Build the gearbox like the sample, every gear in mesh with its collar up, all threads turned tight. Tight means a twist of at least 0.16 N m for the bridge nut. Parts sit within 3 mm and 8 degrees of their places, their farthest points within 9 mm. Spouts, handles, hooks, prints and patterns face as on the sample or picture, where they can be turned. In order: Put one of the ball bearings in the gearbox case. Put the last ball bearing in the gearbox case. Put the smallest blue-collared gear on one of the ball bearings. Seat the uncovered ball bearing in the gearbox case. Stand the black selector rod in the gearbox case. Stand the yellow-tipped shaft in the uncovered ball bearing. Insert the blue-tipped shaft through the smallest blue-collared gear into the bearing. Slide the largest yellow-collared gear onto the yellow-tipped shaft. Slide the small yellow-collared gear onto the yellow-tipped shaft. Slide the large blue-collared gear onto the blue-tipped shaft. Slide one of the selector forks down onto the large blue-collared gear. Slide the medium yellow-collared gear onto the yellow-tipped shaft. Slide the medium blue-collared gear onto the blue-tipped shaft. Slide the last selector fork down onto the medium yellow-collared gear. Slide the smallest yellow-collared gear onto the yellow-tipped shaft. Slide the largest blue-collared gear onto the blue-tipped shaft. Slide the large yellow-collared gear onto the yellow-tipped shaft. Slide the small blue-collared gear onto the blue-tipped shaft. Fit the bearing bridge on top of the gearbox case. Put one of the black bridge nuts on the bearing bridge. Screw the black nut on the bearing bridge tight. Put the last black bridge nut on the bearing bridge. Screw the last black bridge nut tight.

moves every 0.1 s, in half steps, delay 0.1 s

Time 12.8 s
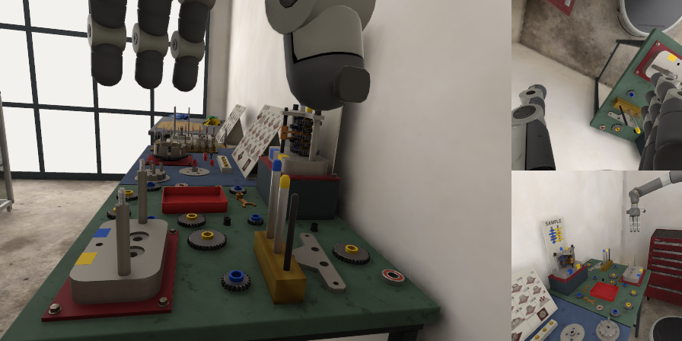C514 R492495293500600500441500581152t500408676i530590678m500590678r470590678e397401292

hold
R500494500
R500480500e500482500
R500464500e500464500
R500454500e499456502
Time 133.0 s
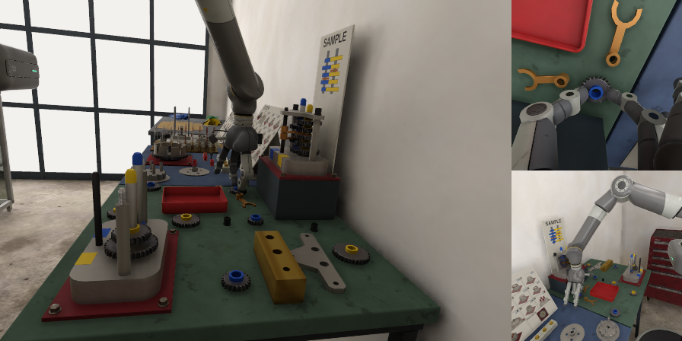C514 R494567469499600503458497591028t500475675i530615665m500527678r470614665e451423418

R500436500i500492505r500492505
R498410498i500492505r500492505
R494402487500508502500t500511496i500492505m500478492r500492505
R488410468500520502500t500513495i500493504m500476491
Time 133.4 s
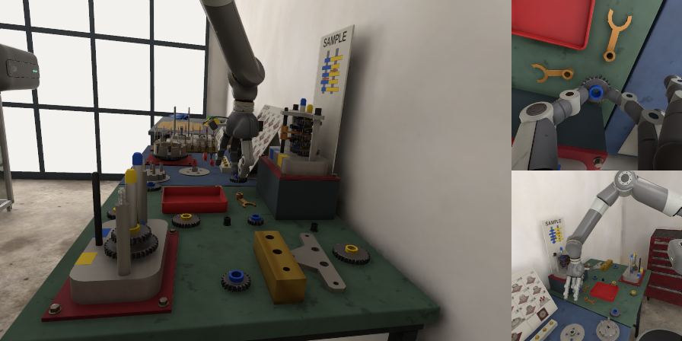C514 R493554468499600503458497591028t500475675i530605671m500526678r470605671e447415415

R478430439500536500500i500496502r500497502
R467450415500550500500i500498501r500499500
R461464398498558502500i500498501
R460468392498562502500
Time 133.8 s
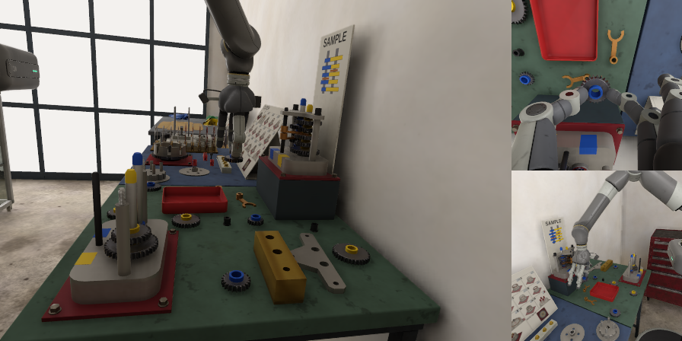C514 R488539456500600503483497599028t500474675i530599675m500526678r470600675e438398407

R458470390498564502500r500498501
R456468389500564502500
R458468392500562502500i500499500r500497501
R458468392498562502500
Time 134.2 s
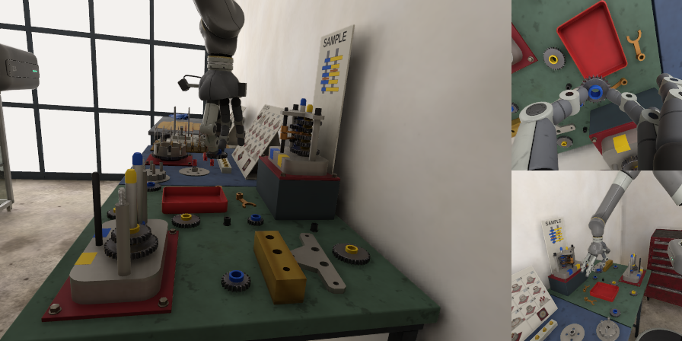C514 R479532431501600503532497595028t500474675i530598675m500526678r470598675e426385397

R458470392498564502500
R458470390498564502500i500498501r500498501
R458468390498562502500
R460468392500562502500
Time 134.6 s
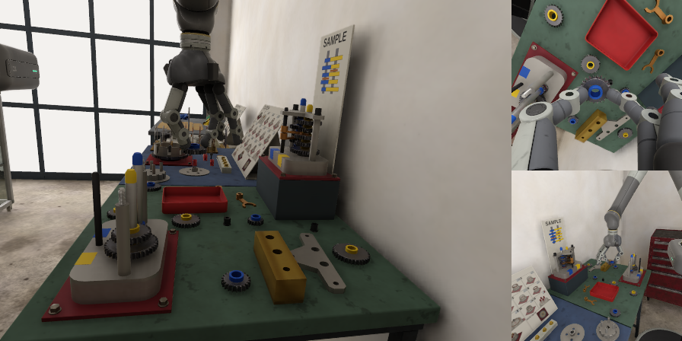C514 R470525407502600502574497568028t500474675i530597676m500526678r470596676e412376390

R458470392500564502500
R458470392498562504500
R462474402498556504500
R470480419500546502500
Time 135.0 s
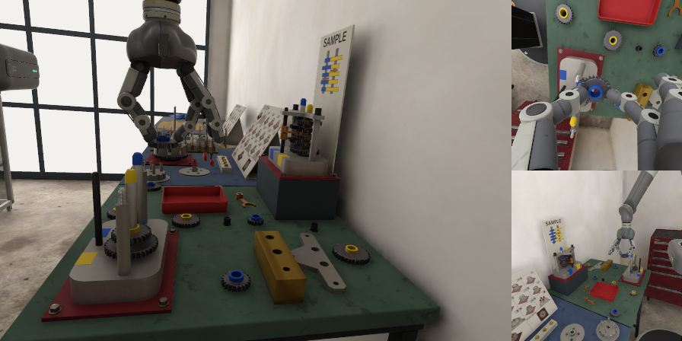C514 R460518382502600501597498525028t500474675i530595677m500526678r470594677e399370384

R479492447500530502500
R490502470498516502500
R497506490498506500500
R500502498498502500500
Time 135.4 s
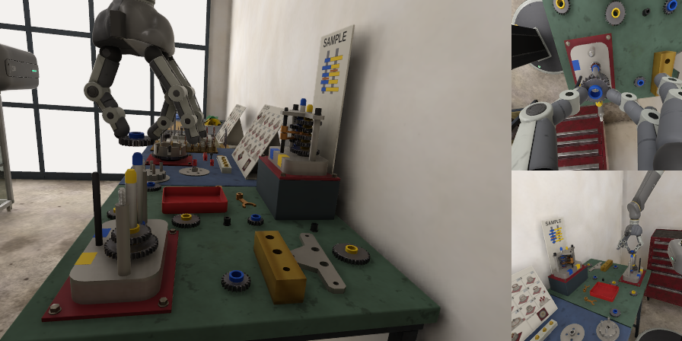C514 R455516369501600501600499499028t500474675i530595677m500526678r470594677e395369382

hold
hold
R502508500
R504518501
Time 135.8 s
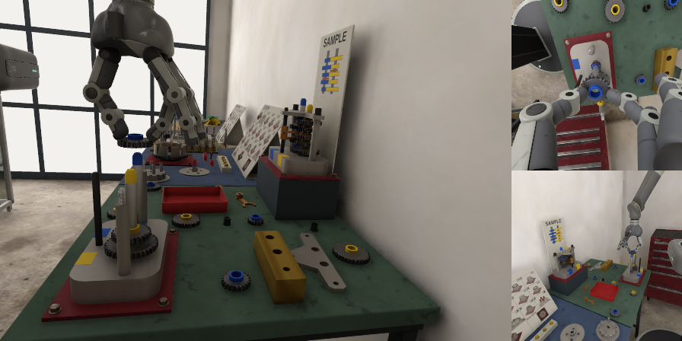C514 R455516369501600500600499498028t500474675i530595677m500526678r470594677e395369382

R504524501
R502524500
R498526500
R500530500
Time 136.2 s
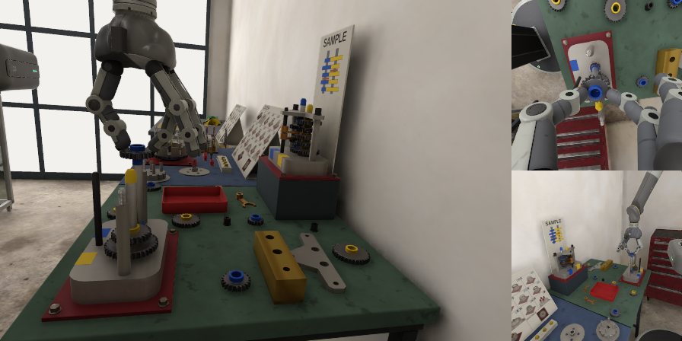C514 R456521369501600500600499498028t500474675i530595677m500526678r470594677e400371381

R500548500
R498568500
R498582500
R498584500
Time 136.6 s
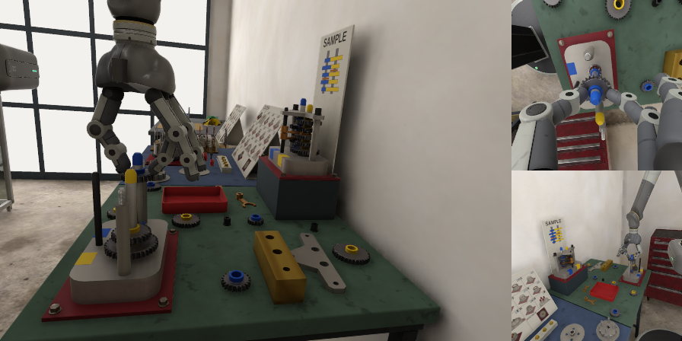C514 R455533369501600500600499498028t500474675i530595677m500526678r470594677e411375380

R498568500
R500546500
R500526500
R500514500
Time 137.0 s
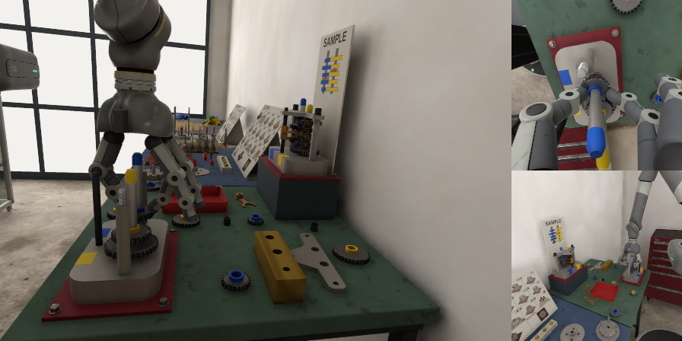C514 R455548369501600500600499498028t500474675i530595677m500526678r470594677e425385376

R500506500
hold
hold
Rt500512496i500503498m500479493r500503498
Rt500505498i500514492m500489496r500515492
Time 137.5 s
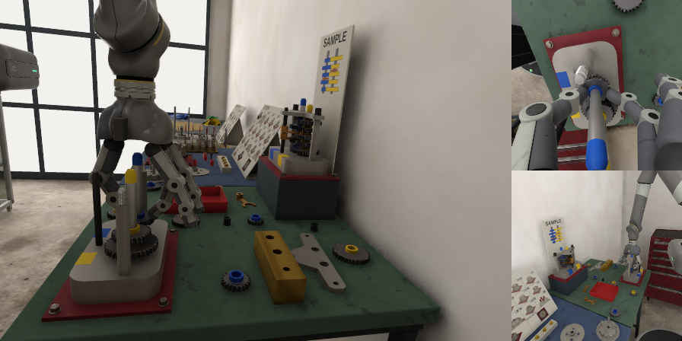C514 R455550369501600500600499498028t500474675i530595677m500526678r470594677e427386376

R500498500t500497500i500520489m500500499r500524486
Rt500494500i500521487m500504500r500522486
R500496500t500494500i500516489m500505500r500516489
R500494500i500511491r500510492
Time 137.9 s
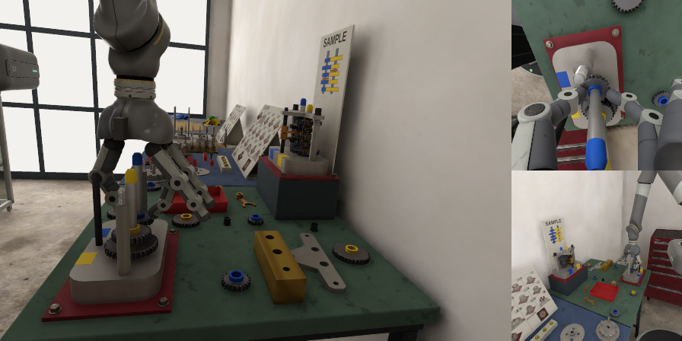C514 R455550369501600500600499498032t500471675i530616664m500527678r470617664e427386376

R500484500t500498500i500509492m500502500
R500468500i500505496
R500436500i500502498
R498410500
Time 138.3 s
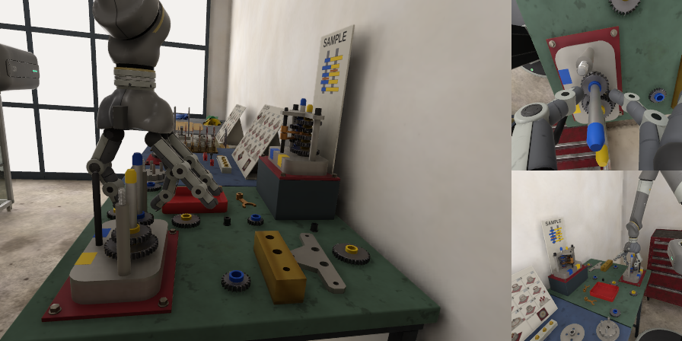C514 R455544369501600500600499498038t500468676i530625657m500530678r470624657e423383377

R499402506500498500500
R502408514500496502500t500504500m500496500
R510436534500490502500
R515468556500484502500t500504500m500496500
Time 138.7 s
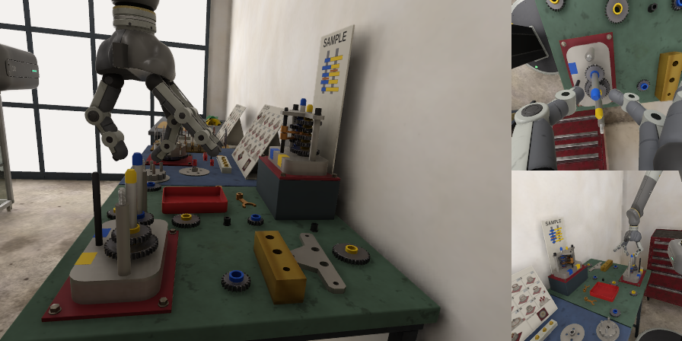C514 R456523371502600500600498501036t500469676i530622659m500528678r470624657e404372381

R520502581500478502500i500502498m500497500
R525522602500472500500t500506498i500499500m500490497r500497502
R528530612502468498500t500502499i500503498m500497499r500499500
R530532615502468498500t500507498i500501499m500491497r500496503
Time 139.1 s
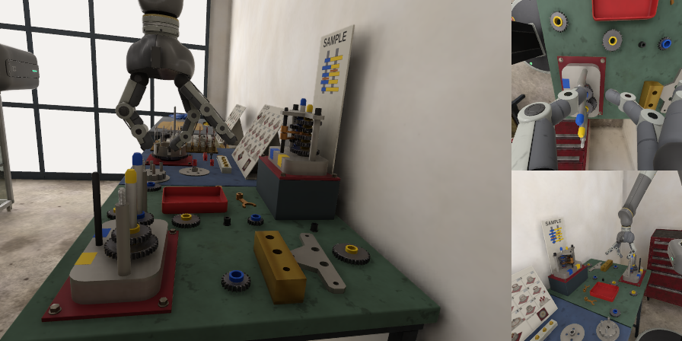C514 R460525391501600500598499520024t500474675i530619662m500522677r470623659e404372387

R528532614500468498500t500498501i500505496m500505502r500503498
R528532614500468498500i500505496
R528532614502470498500
R528532612502468498500t500498501i500503497
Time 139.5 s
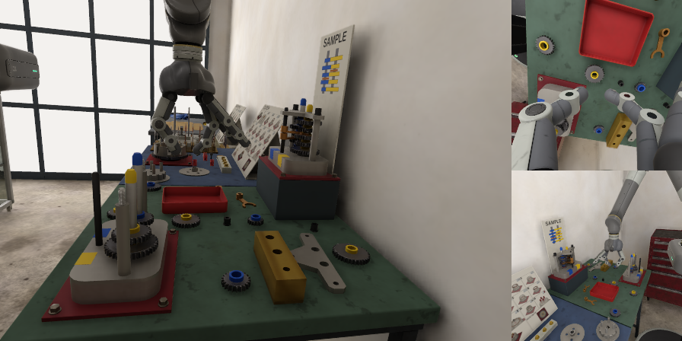C514 R467532416502600500590498543026t500474675i530623659m500524678r470625657e415378397

R528532612502468498500
R528530614502468498500
R526530614502468498500
R528532612502470498500e539550545
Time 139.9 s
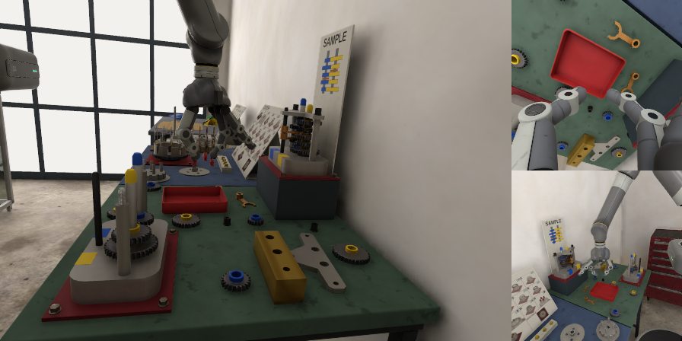C514 R473539442502600501577498564029t500472676i530624657m500525678r470624657e424387409

R527538606502472498500e539554545
R524544594502474498500
R516558567502480498500
R509570539502488498500
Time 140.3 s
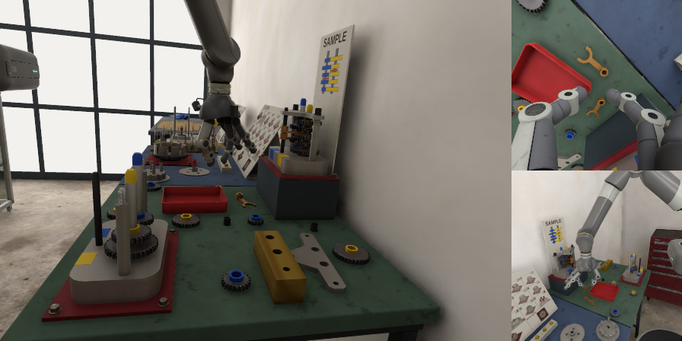C514 R478548465502600502562497579029t500472676i530625657m500525678r470624657e433399421

R506560515
R502540502
R498518498
hold
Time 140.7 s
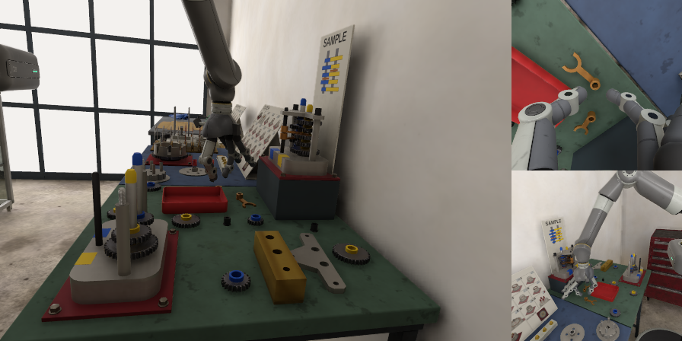C514 R479560468502600503559497581029t500472676i530625657m500525678r470624657e438409427

R500498498500500500500
hold
hold
R500514500
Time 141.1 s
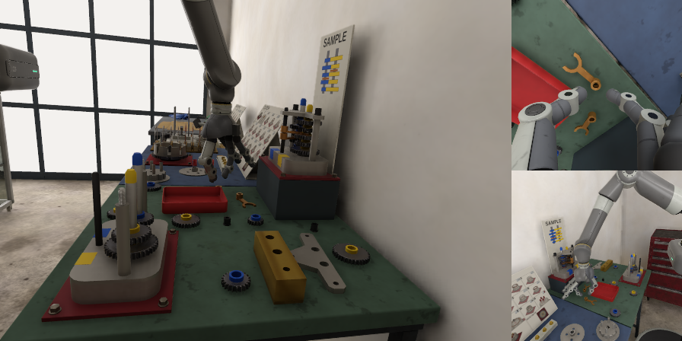C514 R479560468502600503559497581029t500472676i530625657m500525678r470624657e438409427

R500528500500498500500
R500534500
R500532500t500504500m500496500
R500524500t500512500m500488500
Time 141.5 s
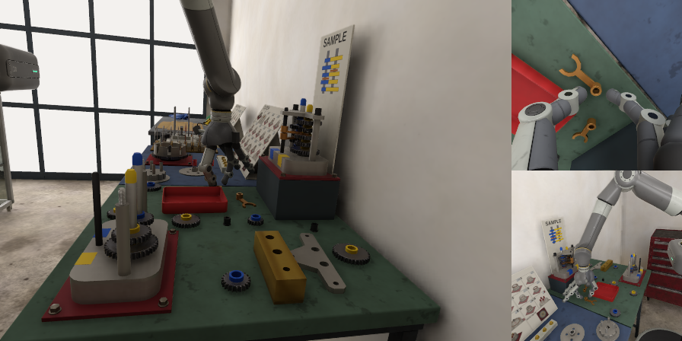C514 R479566468502600502558497581029t500473676i530625657m500525678r470624657e440413428

R500514500
R500506500t500506498i500498502m500491497r500499500
R500502500t500511495i500493506m500482491r500496503
Rt500519490m500469483r500493506
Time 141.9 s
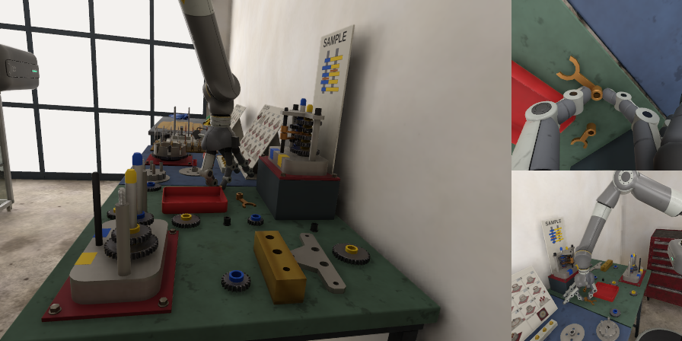C514 R479568468502600503558497581015t500479676i530624658m500518678r470622659e441415429

Rt500521490i500492506m500468483r500493506
Rt500522490i500492506m500467483r500494504
Ri500492506r500495504
Rt500521491i500492505r500496503
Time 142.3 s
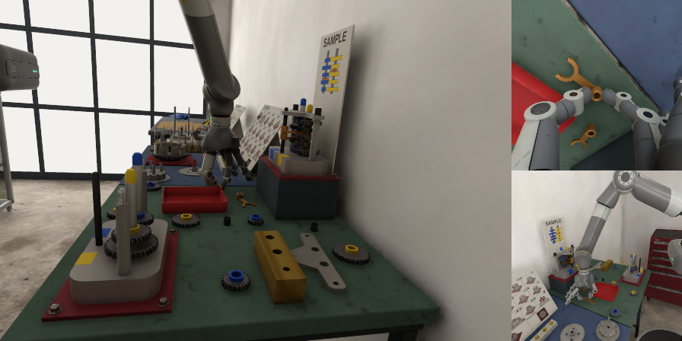C514 R479569468502600503558497581013t500481675i530614665m500517677r470612667e441416429

Ri500492505r500493504
R500496500i500492505r500496503
R500484500i500492505
R500468500i500492505r500497501
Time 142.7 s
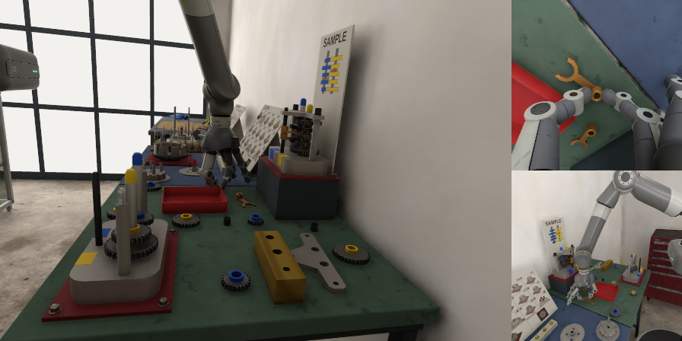C514 R479568468502600503558497581013t500481675i530605671m500517677r470607671e441415429

R500440498i500494503r500500499
R500412500
R500392500
R498384498500502500500i500498501
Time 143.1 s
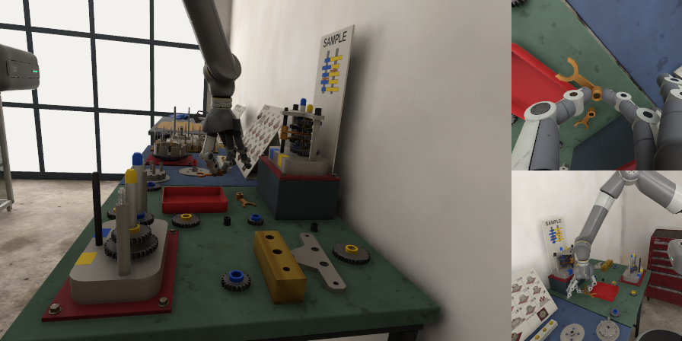C514 R479553468502600503558496581013t500481675i530598675m500517677r470601674e437406425

R495390489500508502500
R491406479500516502500
R485434460500530502500
R479460441500546502500
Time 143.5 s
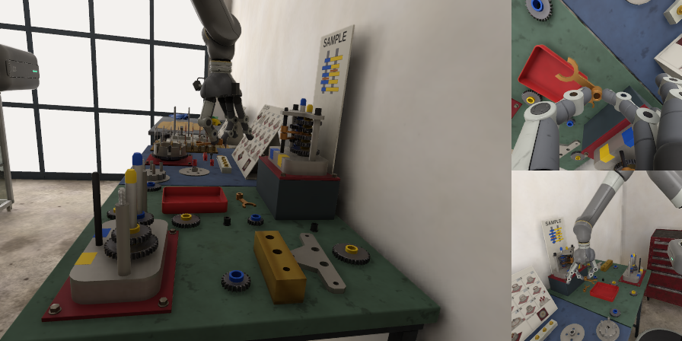C514 R478531464503600503565496576013t500481675i530596676m500517677r470602674e426391418

R476478424498556502500
R472486418498562500500
R469490415500564500500
R469490415500564502500
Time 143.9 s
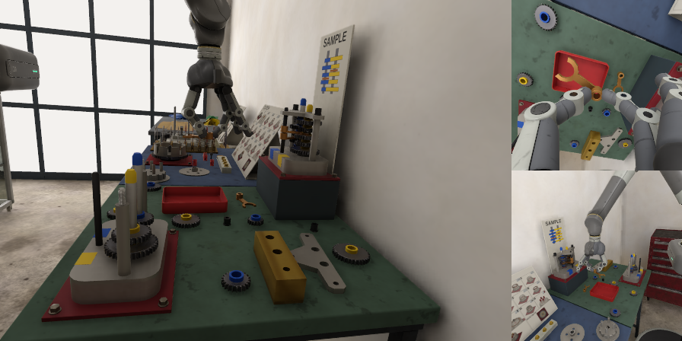C514 R472526448504600502592496540013t500481675i530596676m500517677r470602674e417382412

R471490414500562502500
R471490414500562502500
R469490413498564502500
R469488415498564500500
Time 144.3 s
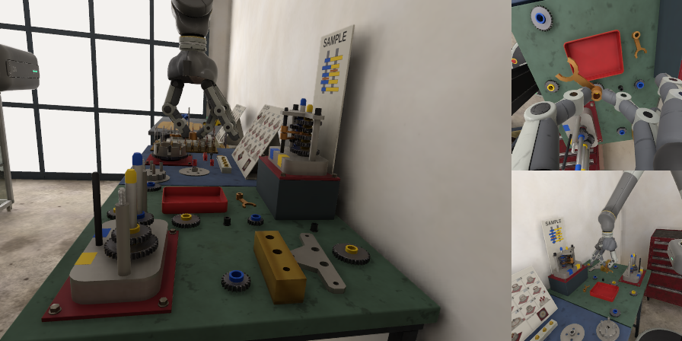C514 R465524428503600500600497491013t500481675i530596676m500517677r470602674e408376406

R470488418498562500500
R471490416500562502500
R471490414500564502500
R469490413498564502500
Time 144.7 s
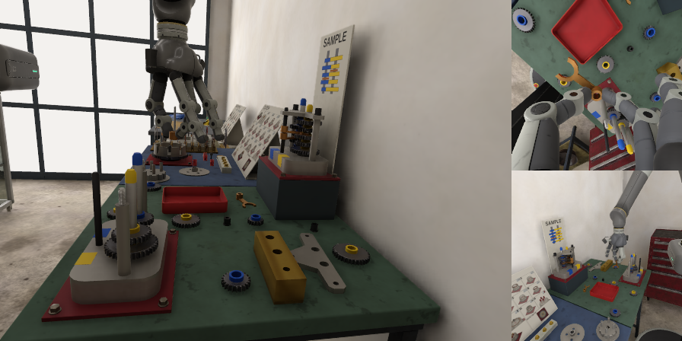C514 R458522409503600499583497445013t500481675i530596676m500517677r470602674e401372401

R469490415498562500500
R471490416498562500500
R471488416500564502500
R471488416500564502500
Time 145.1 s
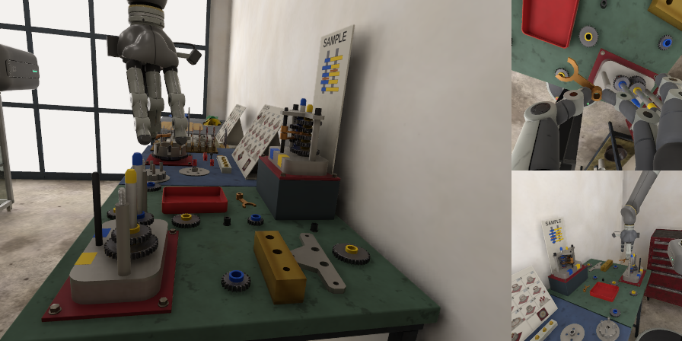C514 R451519390502600497547497412013t500481675i530596676m500517677r470602674e395369395

R471490414498562500500
R473490416498562500500
R474494424498556502500
R478496435498546502500
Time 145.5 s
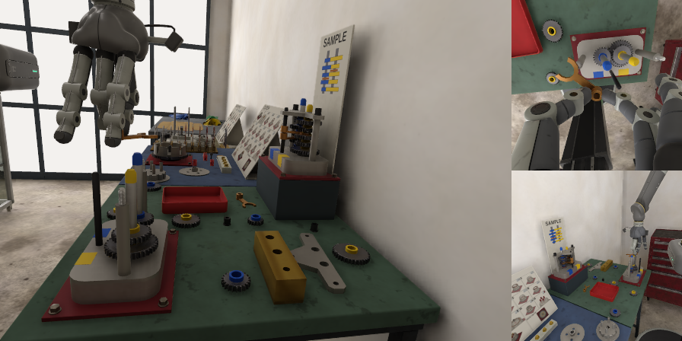C514 R445517371500600497499497400013t500481675i530596676m500517677r470602674e390367390

R486502456498532500500
R493508477498518500500
R497506492
hold
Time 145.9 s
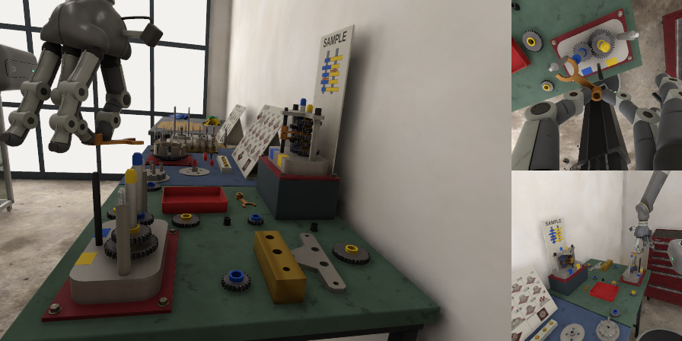C514 R442518363499600497478497402013t500481675i530596676m500517677r470602674e391368388

hold
R500500500500500500500
hold
hold
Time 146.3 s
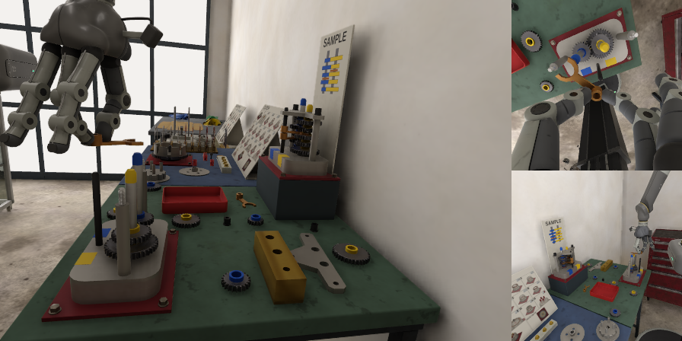C514 R442518363499600496478496402013t500481675i530596676m500517677r470602674e391368388

R503506492500504500500
R506516487500508500500
R506524487500508500500
R503526490500506500500
